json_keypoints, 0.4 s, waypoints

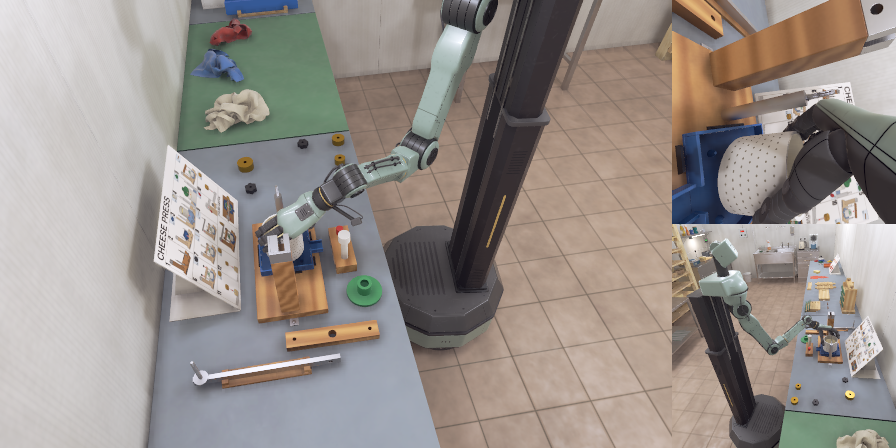R 591 378 968, 47 -35 -81, 72 68 12, 108, tips 20 -9 149, 28 120 151, 6 116 151, -16 117 145. Base. Camera 436 1217 1969, 1 -66 -75, -100 2 -3
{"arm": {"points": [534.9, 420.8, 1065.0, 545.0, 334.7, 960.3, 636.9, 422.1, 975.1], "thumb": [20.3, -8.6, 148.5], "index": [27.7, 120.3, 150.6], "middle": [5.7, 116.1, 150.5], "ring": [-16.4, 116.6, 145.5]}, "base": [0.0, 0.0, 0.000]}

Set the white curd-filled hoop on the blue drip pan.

{"arm": {"points": [533.3, 421.6, 1058.2, 549.0, 340.4, 954.7, 630.0, 417.5, 967.7], "thumb": [18.3, 16.9, 151.5], "index": [26.9, 114.4, 151.9], "middle": [5.2, 108.7, 149.9], "ring": [-16.4, 116.5, 145.5]}}
